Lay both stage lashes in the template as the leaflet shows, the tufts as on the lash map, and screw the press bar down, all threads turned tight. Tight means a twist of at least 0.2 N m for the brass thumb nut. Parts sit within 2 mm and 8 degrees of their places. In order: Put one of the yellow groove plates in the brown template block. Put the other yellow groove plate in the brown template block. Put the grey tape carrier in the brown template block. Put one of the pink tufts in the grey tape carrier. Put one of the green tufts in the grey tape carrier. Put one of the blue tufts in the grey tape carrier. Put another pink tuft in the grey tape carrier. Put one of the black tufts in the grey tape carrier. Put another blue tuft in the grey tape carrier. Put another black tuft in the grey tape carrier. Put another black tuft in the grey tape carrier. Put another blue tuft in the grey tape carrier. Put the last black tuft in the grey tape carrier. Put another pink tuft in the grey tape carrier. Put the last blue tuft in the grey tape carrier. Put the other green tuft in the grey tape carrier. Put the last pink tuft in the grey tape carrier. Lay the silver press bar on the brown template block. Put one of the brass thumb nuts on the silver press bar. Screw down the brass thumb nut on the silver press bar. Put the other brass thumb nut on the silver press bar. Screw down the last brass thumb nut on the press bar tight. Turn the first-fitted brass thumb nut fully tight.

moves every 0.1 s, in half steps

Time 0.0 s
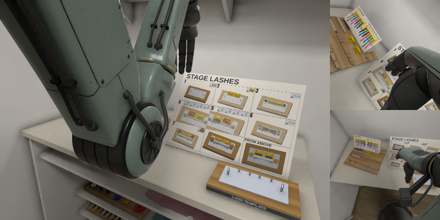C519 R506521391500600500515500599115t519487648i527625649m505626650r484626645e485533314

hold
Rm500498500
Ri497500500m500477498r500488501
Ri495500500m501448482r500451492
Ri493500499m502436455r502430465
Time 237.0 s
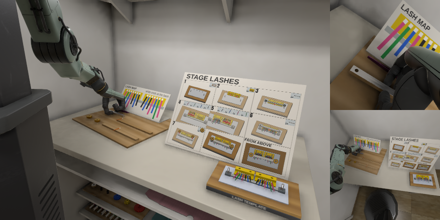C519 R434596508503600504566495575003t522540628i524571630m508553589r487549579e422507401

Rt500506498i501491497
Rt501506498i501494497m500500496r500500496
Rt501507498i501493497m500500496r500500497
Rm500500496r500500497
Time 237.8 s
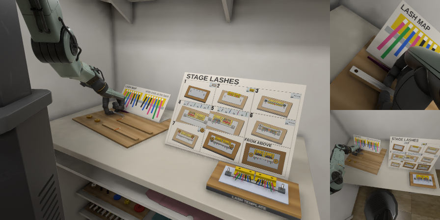C519 R434596508503600504566495575001t522540628i524569630m508553579r487550571e422507401

R500500500m500501497r500501497
R500486500
R501470498
R512458486r500501499
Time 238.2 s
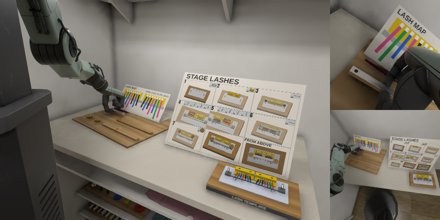C519 R435592507503600504566495575002t522540628i524569631m508554576r487551568e422508399

R526452466500498500500
R543462441
R562476417
R572488402500498500500
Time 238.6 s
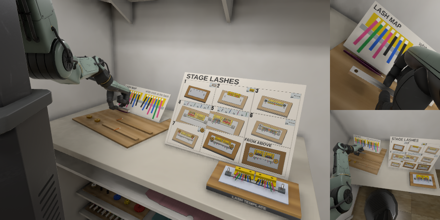C519 R446585493503600505565495576002t522540628i524569631m508554576r487551567e426515382

R574490399500496500500
R574490399498496499500
R575490397498496499500
R574492399
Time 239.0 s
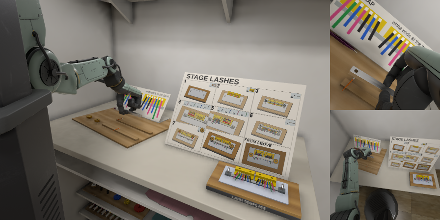C519 R462582470503600504562495578002t522540628i524569631m508554576r487551567e427519359

R574492399500498500500
R572490402498496499500
R569490405498496499500
R566492410
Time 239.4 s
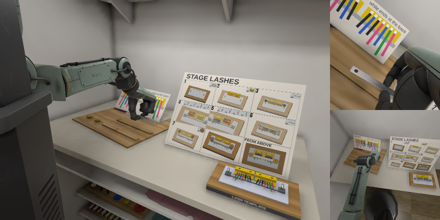C519 R478580448502600505560495580002t522540628i524569631m508554576r487551567e422519344

R562492417499498497500
R561492421499496497500
R562494424498496499500
R564496427
